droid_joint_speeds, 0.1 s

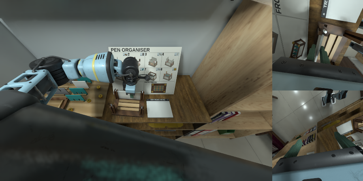R joints 17 120 29 130 -50 89 -132, 290 -321 359, 0 0 -100, 0 100 0, 110. L joints 92 33 -87 105 -104 88 -8, 447 126 68, 0 0 -100, -98 -18 0, 17. Torso joints 472. Base. Head 15 53. Camera 140 19 544, 58 15 -80, 26 -97 0

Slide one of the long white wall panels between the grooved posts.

[0.00, 0.00, 0.00, 0.00, 0.00, 0.00, 0.00, 0.00, 0.00, 0.00, 0.00, 0.00, 0.00, 0.00, 0.00, 0.81, 0.000, 0.000, 0.000, 0.00, 0.00, 0.00]
